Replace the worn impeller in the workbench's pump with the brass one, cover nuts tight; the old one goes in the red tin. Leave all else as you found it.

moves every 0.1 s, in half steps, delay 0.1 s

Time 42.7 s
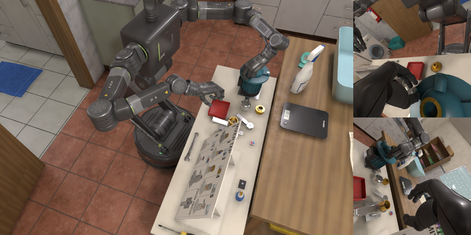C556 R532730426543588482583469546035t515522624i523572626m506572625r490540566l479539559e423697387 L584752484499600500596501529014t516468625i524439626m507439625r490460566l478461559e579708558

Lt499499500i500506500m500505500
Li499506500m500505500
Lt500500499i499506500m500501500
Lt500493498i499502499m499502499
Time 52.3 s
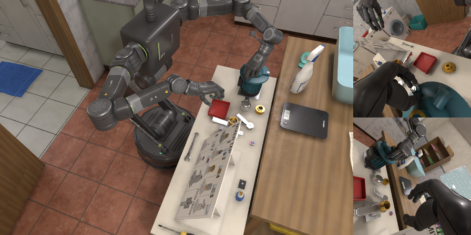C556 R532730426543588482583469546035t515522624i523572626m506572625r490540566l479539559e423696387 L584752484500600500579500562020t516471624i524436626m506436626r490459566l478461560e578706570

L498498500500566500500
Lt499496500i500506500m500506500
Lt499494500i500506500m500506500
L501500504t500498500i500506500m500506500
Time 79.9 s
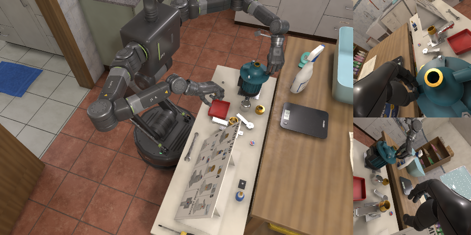C556 R532730426543588482583469546035t515522624i523572626m506572625r490540566l479539559e423697387 L610752490500600499511501599007t515465625i524444626m506442627r490460566l479461559e576704580

Lt501491498i499501499m500504498r500500499l500500499
Lr500500497l500500498
L497498504500498500500l500500497
L500498502500474500500i500503499r500500497
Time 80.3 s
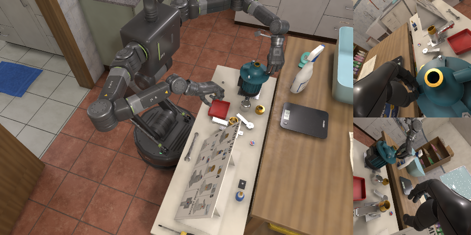C556 R532730426543588482583469546035t515522624i523572626m506572625r490540566l479539559e423697387 L610752490500600500510500599006t515464625i524444626m506442626r490460565l479461558e576704580

L500498502500442500500t500494499r500500497l500499498
L498498502500418498500e491468533
L498498502500412498500
L498498500500412500500t501493498m500504499r500499499l501500499
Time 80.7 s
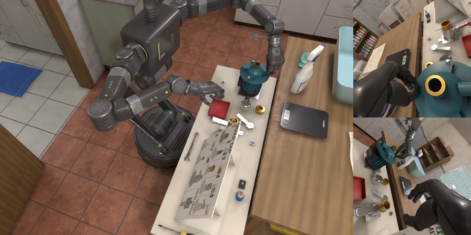C556 R532730426543588482583469546035t515522624i523572626m506572625r490540566l479539559e423697387 L610752491500600500481500598005t514463625i525445626m506443626r490460561l478460555e575701585

L500498498498412502500t502493498i498503499m500505498e500464490
L500498498500406500500r499499498l500499498
L500498500500400500500
L500500500500392500500e512480439
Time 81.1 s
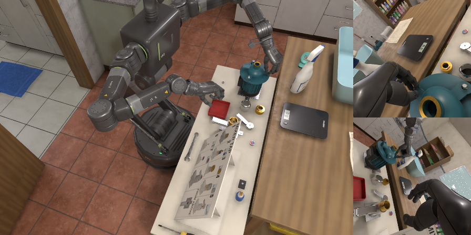C556 R532730426543588481583469546035t515522624i523572626m506572625r490540566l479539559e423697387 L610752491500600500431499572004t514463625i524444626m506443626r490459560l479460554e575695584

L502500500500382500500
L502498500500370500500e513482393
L502500500500362500500
L502500500500360498500e500502374
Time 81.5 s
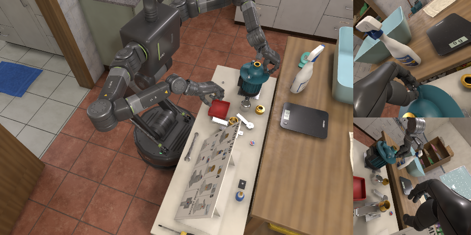C556 R532730426543588482583469546035t515522624i523572626m506572625r490540566l479539559e423697387 L610752490499600500400499507005t515464625i524444626m506444625r490459559l478459553e577691570

L502500502500362500500e493510375
Re500498500 L501502504502360500500e480488371
L501502504502360502500e469480378
L501498504500368500500e465484387
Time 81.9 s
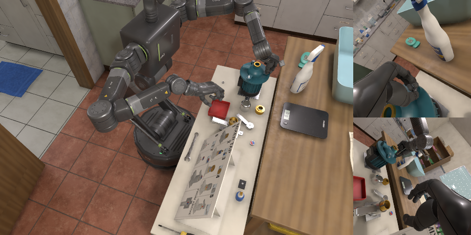C556 R532730426543588482583469546035t515522624i523572626m506572625r490540566l479539559e423697387 L611752490500600500433500426005t514465625i523445625m506445625r490459559l478459553e576691547

L499500504498406500500
L499500504498448500500e486502459
L501502504498480502500
hold
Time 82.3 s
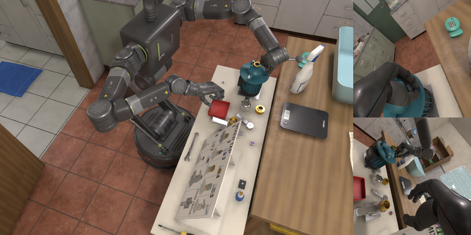C556 R532730426543588482583469546035t515522624i523572626m506572625r490540566l479539559e423697387 L611752490500600500491500400005t514465625i523445625m506445625r490459559l478459553e572690532

hold
hold
L499500504500506502500t502493498i500502499m500502499
L499498504500520502500t501498500i500501500m500501500
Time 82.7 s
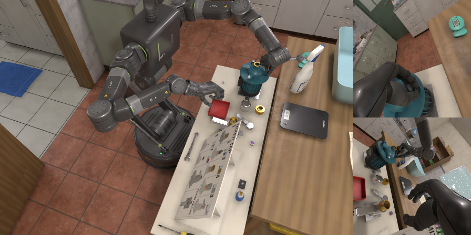C556 R532730426543588482583469546035t515522624i523572626m506572625r490540566l479539559e423697387 L611752490500600500494500400005t514465625i523445625m506445625r490459559l478459553e571689531

L502496502498560500500t500501500i500499500m500499500
L502496502498602500500t500501500i500498500m500498500
L500496502498630500500t500502500i500498500m500498500e514450589
L498498502500638502500t500502500i500497500m500497500
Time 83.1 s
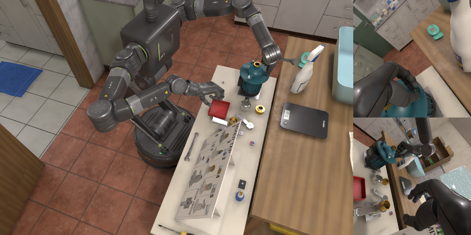C556 R532730426543588482583469546035t515522624i523572626m506572625r490540566l479539559e423697387 L611752490500600500452500412009t514467625i524444625m506443625r490459559l478459553e573685538

L496498501500638500500t500504499i500494500m500494500r500500501l500500501
L498498502500638500500t500504499i500493500m500494500r500500503e509490621
L498498502498636500500t500502499r500500504l500500503
L498498502498634502500l501502503e499512621
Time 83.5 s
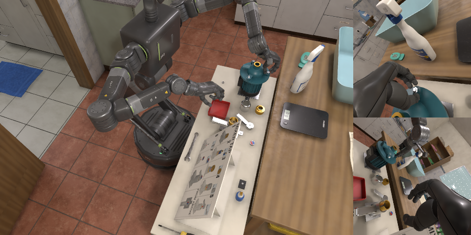C556 R532730426543588482583469546035t515522624i523572626m506572625r490540566l479539559e423697387 L611752490500600501401500483019t514471625i524437625m506437625r490459561l478459554e574680558

L498496502498624500500t501500500r500500502l501502503
L498496502498612500500t501500500r500500502l501501503
L498498502498598500500r500500502e494524564
L500498502498588500500
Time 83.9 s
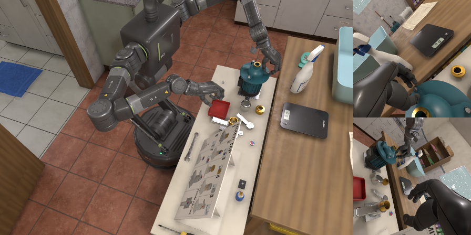C556 R532730426543588482583469546035t515522624i523572626m506572625r490540566l479539559e423697387 L610752491500600501418499558020t515471624i524436625m506436625r490459564l479461558e574683578

L502498500498582500500r500501501l500500501
L502498500498578500500e505544519
Re502498500 L500500502500582500500r500501501e511570508
L500500502500586500500e515590492
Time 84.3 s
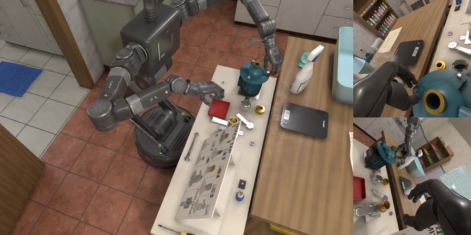C556 R532730426543588482583469546035t515522624i523572626m506572625r490540566l479539559e423697387 L610752490500600500459500591020t515471624i524436625m506436625r490460565l478461559e574688584

L499502504500588500500i500501500e516592476
L500500502498570500500t500495500i500505500m500505500
L498498502498540500500
Lt500495500i500505500m500505500
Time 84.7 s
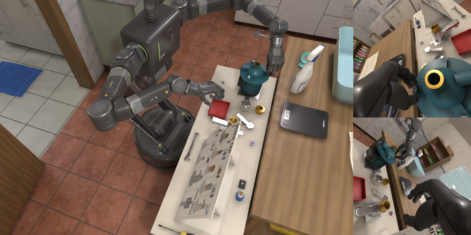C556 R533730426543588482583469546035t515522624i523572626m506572625r490540566l479539559e423697387 L611752491500600500507500600015t515469624i524439626m506439625r490460566l478461560e576703582

Lt500496500i500505500m500505500
Lt500496500i500505500m500505500
Lt500498500i500506500m500500499
Lt500498499i500502499m500502498
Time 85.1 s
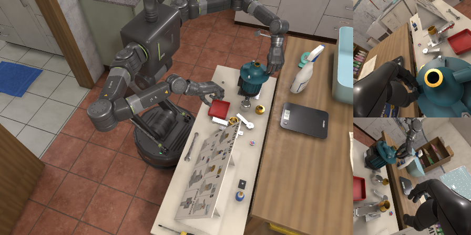C556 R532730426543588482583469546035t515522624i523572626m506572625r490540566l479539559e423697387 L610752491500600500510500599007t515465625i524444626m506442626r490460566l478461560e576704581

Lt500493498i499502499m500504498r500500498l501500498
L500500502500480500500t500495498i499501499r500500497
L500500502500448500500l501500497
L500498502500420500500r500500497
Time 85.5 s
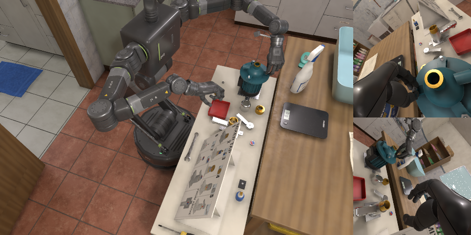C556 R532730426543588482583469546035t515522624i523572626m506572625r490540566l479539559e423697387 L610752491500600500503500600006t515464624i524444626m506443625r490460564l479461558e576704581

L498498502500410498500i499503499r500499498l500500498
L500498500500410500500t501495499r500499498l500499498e494464511
L500498500500410500500r500499498e499458492
L500498500500408500500t501494499i499504499m500504499r500499498l500499498
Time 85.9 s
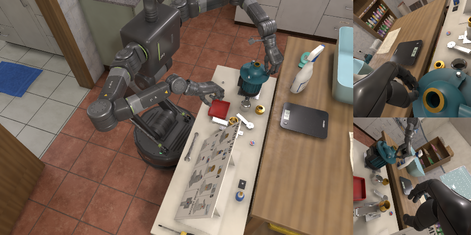C556 R532730426543588482583469546035t515522624i523572626m506572625r490540566l479539559e423697387 L610752490500600500449500586006t515464624i524444626m506443625r490459561l479460555e575699586

L500500500500400500500r500499498
L500498500500394500500i499504498r500499498e513478443
L502500500500382500500
L502500500500372500500
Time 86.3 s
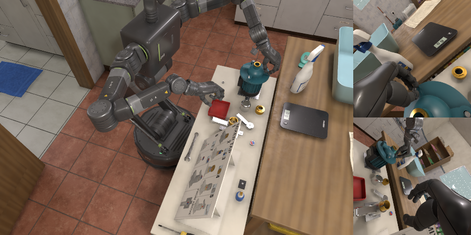C556 R532730426543588481583469546035t515522624i523572626m506572625r490540566l479539559e423697387 L610752490499600500408499539005t516464624i524444626m506443626r490458559l478459553e576694580

L502500500500362500500t500496499i499503499m500502499e507490380
L502500502500360500500t500495498r500500501
L502500502502362498500t500494498m500502499
L499502504502362500500t501493498e482494374
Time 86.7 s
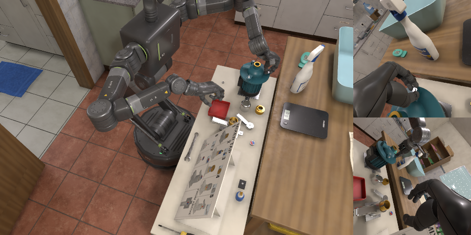C556 R532730426543588482583469546035t515522624i523572626m506572625r490540566l479539559e423697387 L611752490500600499411500454006t515465625i523445625m506444625r490458559l478459553e577691559

L499502504502362500500t501492498i500501500r500500499e469476376
L499500504500364500500e462474383
L499500504500400500500
L499498504498446500500t501494498
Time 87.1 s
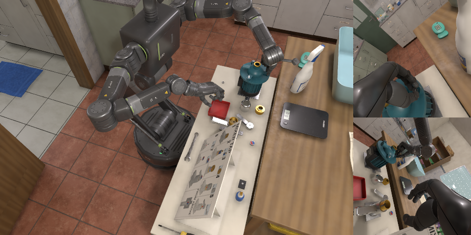C556 R532730426543588482583469546035t515522624i523572626m506572625r490540566l479539559e423696387 L611752490500600501478501402006t514465624i524445625m506444625r490458558l478459553e573689536

L499500504498486502500t500498500i500501500m500501500
L499498504498510500500t500501500i500500499m500500499
L499496504500552500500t500502500i500499500m500499500
L500494502500598500500t500502500i500498500m500498500e511454560
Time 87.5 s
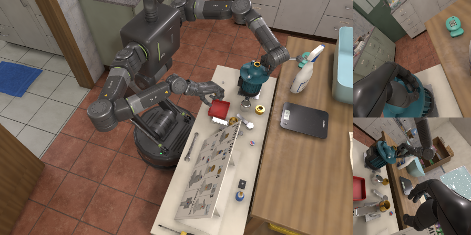C556 R532730426543588482583469546035t515522624i523572626m506572625r490540566l479539559e423696387 L611752490500600500487500401008t514467625i524445625m507443625r490458558l478459553e572690532

L500494502500628500500t500502500i500497500m500497500
L498496502500638502500t500504500i500493500m500494500r500500501l500500501
L498498502500638502500i500493500r500500503l500501502e512474613
L498498502498638502500t501502500r500500504l500501504
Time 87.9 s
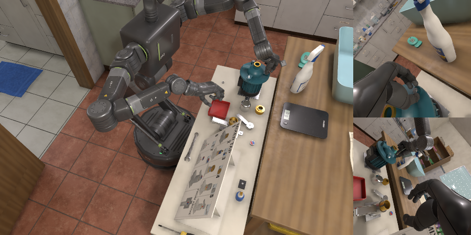C556 R532730426543588482583469546035t515522624i523572626m506572625r490540566l479539559e423697387 L611752490500600501420500440016t514470625i524439625m507438625r490458559l478459554e574682547

L498498502498636500500t501500500l501501504e502494626
L496498501498634500500r500500502l501501503
L496498501500624500500r500500502l500500502
L498496502498612500500e492520586
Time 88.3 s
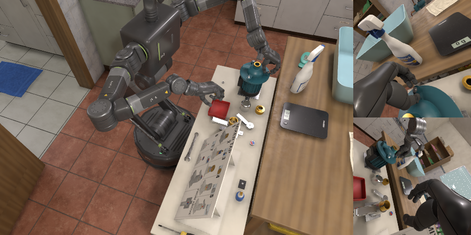C556 R532730426543588482583469546035t515522624i523572626m506572625r490540566l479539559e423697387 L610752490500600501403499524020t515471625i524436625m507436625r490458563l479461558e575681569

L500498502498600500500r500500502l500500501
L502498502498590500500r500501501
L502498502498584500500
L502500502498582500500r500501501e504546523
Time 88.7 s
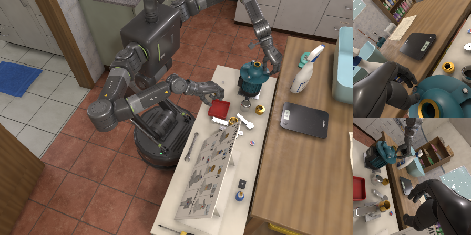C556 R532730426543588482583469546035t515522624i523572626m506572625r490540566l479539559e423697387 L610752490500600501437500577019t515471625i524436625m507436625r490459565l478461559e573685582

Re500496500 L500500502500584500500e511572510
L500500502500588500500e515590492
L500502502500588500500t500498500m500501500e514590478
L500502502498570500500t500494500i500505500m500505500
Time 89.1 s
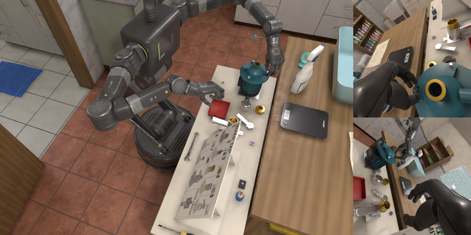C556 R532730426543588481583469546035t515522624i523572626m506572625r490540566l479539559e423696387 L610752491500600500486500599019t515471625i524436625m507436625r490460566l478461559e575697584

L498500502498538500500m500505500e505534483
Lt500494500i500505500m500506500
Lt500494500i500505500m500506500
Lt500500499i500505500m500501500
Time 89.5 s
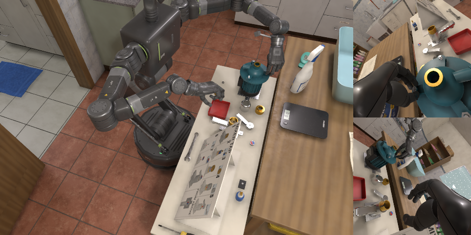C556 R532730426543588482583469546035t515522624i523572626m506572625r490540566l479539559e423696387 L610752491500600499510501600009t515465625i524441625m507441626r490460566l478461559e576705581

Lt500497499i499501500m500502499
Lt501492498i499501499m499504498r500500499l500500499
Lt501491498i499501499r500500497l501500497
L498498502500480500500t501493498
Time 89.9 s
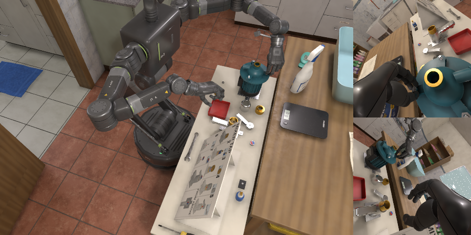C556 R532730426543588482583469546035t515522624i523572626m506572625r490540566l479539559e423696387 L610752491500600500510500600007t515464625i524443626m506442626r490460565l478461559e576705581

L498498500500448500500r500500497l501500497e494476525
L498498500500422500500l500499498
L498498500500410500500i499503499r500499498
L498496500500410500500
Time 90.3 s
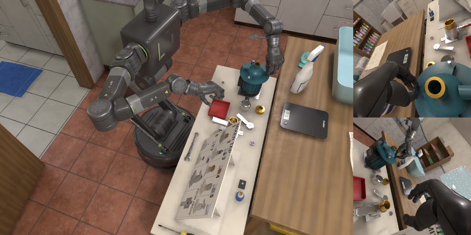C556 R532730426543588482583469546035t515522624i523572626m506572625r490540566l479539559e423697387 L610752491500600500476500597006t515464625i524442626m506443626r490460562l479460555e575702585

L500498500500410500500e499464492
L500498500500408500500r499499499l500500499
L500498500500400500500t500493498r499499498
L500498498500394500500t500495499e511476441
